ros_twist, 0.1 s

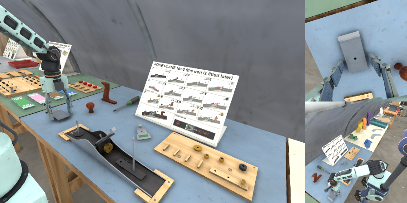R 357 394 29, 0 0 -100, 100 0 0, 78. Base. Camera 43 -379 423, 74 53 -41, 59 -80 4

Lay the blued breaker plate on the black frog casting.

twist: {linear: {x: 0.000, y: 0.000, z: 0.000}, angular: {x: 0.00, y: 0.00, z: 0.00}}
gripper: {position: 0.078}
cmd_vel: {linear: {x: 0.000, y: 0.000}, angular: {z: 0.00}}
